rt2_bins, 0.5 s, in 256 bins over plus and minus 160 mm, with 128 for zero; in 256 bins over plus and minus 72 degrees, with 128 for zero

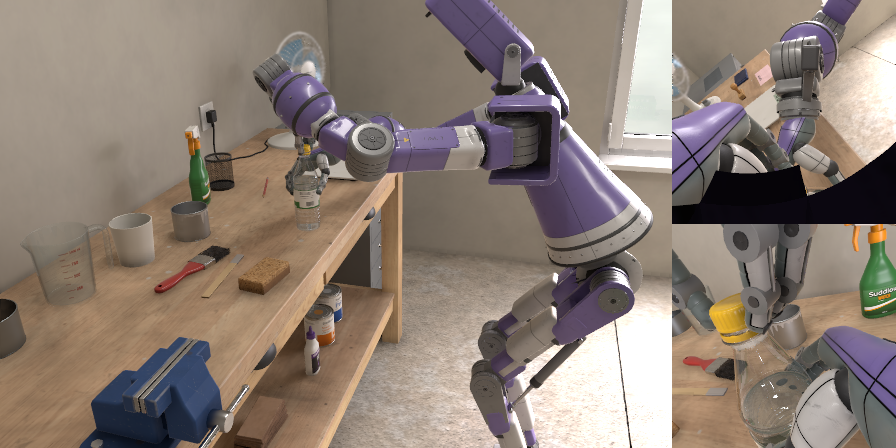R 572 156 986, -4 76 -65, 100 5 0, 54, tips 15 11 124, 21 79 125, 4 82 125, -12 80 121. L 568 153 1094, 0 -1 -100, 6 100 -1, 26, tips 15 -26 124, 21 -66 125, 4 -66 125, -12 -61 122. Camera 6 1526 1529, 31 -86 -40, -95 -32 -4

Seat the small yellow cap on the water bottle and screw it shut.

0 128 128 128 128 128 128 149 129 128 128 128 128 128 129 128 129 129 128 128 128 128 127 128 128 128 155 128 136 128 128 121 128 128 120 128 128 121 128
